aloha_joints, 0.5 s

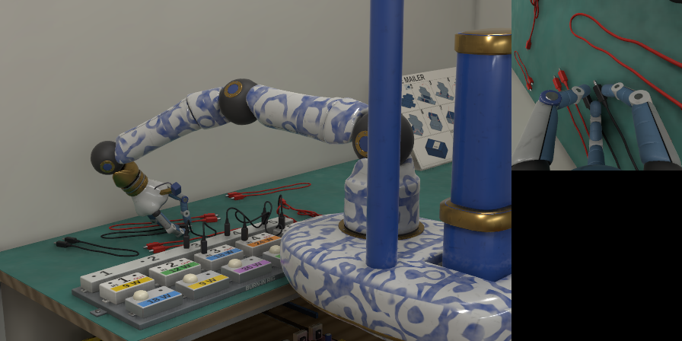R joints -3 79 45 54 -74 98 -31, 599 62 18, -13 -65 -74, 16 73 -67, 22, tips 0 -20 147, 16 8 146, -17 8 146. Torso joints 491. Base. Camera -844 1162 599, 71 -66 -24, -68 -73 -2
[-0.055, 1.377, 0.777, 0.944, -1.289, 1.715, -0.547, 0.15, 0.000, -0.020, 0.147, 0.016, 0.008, 0.146, -0.017, 0.008, 0.146, 0.491, 0.000, 0.000, 0.000]

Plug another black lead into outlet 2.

[-0.057, 1.387, 0.772, 0.937, -1.289, 1.709, -0.547, 0.07, 0.000, -0.011, 0.147, 0.011, 0.007, 0.147, -0.011, 0.006, 0.147, 0.491, 0.000, 0.000, 0.000]
